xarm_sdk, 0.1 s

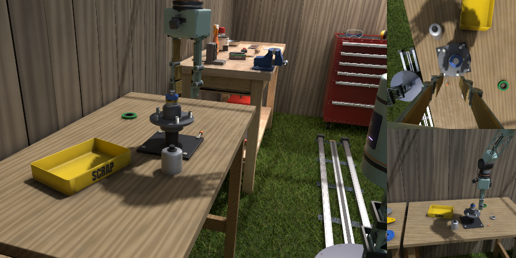R 743 201 181, 0 -1 -100, 94 -34 1, 54. Base. Camera 423 1234 460, 25 -90 -36, -96 -28 3
arm.set_servo_cartesian([742.8, 200.6, 181.1, 179.6, 0.3, 69.9])
arm.set_gripper_position(263)
base.move(0.0, 0.0, 0.0)

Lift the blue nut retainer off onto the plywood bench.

arm.set_servo_cartesian([759.1, 236.5, 216.1, 180.1, -0.1, 63.7])
base.move(0.0, -0.2, 0.0)
